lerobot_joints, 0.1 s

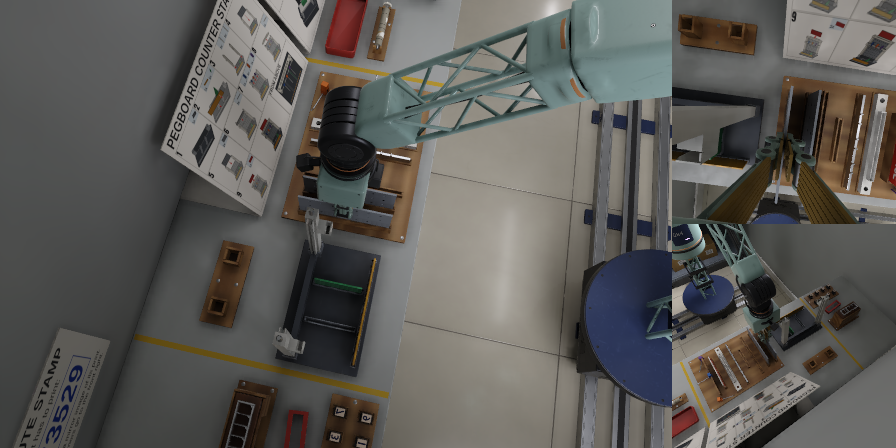R joints -4 66 66 0 48 4, 1020 73 92, 0 0 -100, 0 -100 0, 3. Torso joints 262. Camera 958 441 1096, 7 -31 -95, -98 -22 0
{"j1.pos": -4.2, "j2.pos": 65.7, "j3.pos": 66.0, "j4.pos": -0.1, "j5.pos": 48.2, "j6.pos": 4.3, "grip.pos": 2, "t1.pos": 262.5}

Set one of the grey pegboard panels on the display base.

{"j1.pos": -4.2, "j2.pos": 65.5, "j3.pos": 66.1, "j4.pos": -0.1, "j5.pos": 48.4, "j6.pos": 4.3, "grip.pos": 0, "t1.pos": 262.5}
